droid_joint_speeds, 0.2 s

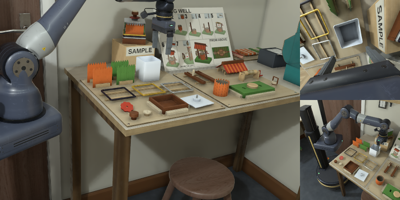R joints 13 52 40 0 88 10, 649 -140 132, 0 0 -100, 39 92 0, 98. Torso joints 444. Base. Camera -542 -953 507, 75 53 -39, 60 -79 7

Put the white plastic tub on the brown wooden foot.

[-0.06, -0.34, 0.66, 0.04, -0.32, 0.10, 0.13, 0.000, 0.000, 0.000, 0.00]
